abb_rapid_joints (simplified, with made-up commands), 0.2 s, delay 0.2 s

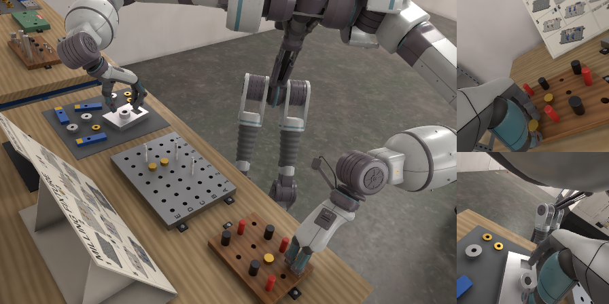R joints -47 56 59 125 106 -104 -118, 195 -541 67, -1 1 -100, -58 82 2, 48, tips 21 24 153, 34 92 155, 9 92 154. L joints 93 40 -87 109 47 -54 42, 698 2 37, 3 -2 -100, -80 59 -3, 20, tips 21 -34 153, 34 -74 155, 9 -73 154. Torso joints 483. Camera 1188 -231 755, -76 4 -64, -4 99 12
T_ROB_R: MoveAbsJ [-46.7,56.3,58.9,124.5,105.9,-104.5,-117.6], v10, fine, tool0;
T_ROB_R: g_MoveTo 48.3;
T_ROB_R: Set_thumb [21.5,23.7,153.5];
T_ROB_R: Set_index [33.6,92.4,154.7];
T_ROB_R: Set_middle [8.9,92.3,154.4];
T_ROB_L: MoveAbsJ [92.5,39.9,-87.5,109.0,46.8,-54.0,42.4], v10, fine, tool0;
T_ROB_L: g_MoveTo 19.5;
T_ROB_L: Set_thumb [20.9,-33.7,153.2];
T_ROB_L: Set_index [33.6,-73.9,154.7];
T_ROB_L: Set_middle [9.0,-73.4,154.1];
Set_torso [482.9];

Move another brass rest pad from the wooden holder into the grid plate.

T_ROB_R: g_MoveTo 48.4;
T_ROB_R: Set_thumb [21.6,23.4,153.5];
T_ROB_R: Set_index [33.6,92.4,154.3];
T_ROB_R: Set_middle [8.8,91.8,154.5];
T_ROB_L: MoveAbsJ [92.6,40.0,-87.4,109.1,46.9,-54.2,42.5], v10, fine, tool0;
T_ROB_L: g_MoveTo 4.8;
T_ROB_L: Set_thumb [22.8,-46.8,150.1];
T_ROB_L: Set_index [32.2,-67.0,152.6];
T_ROB_L: Set_middle [9.0,-72.4,153.2];
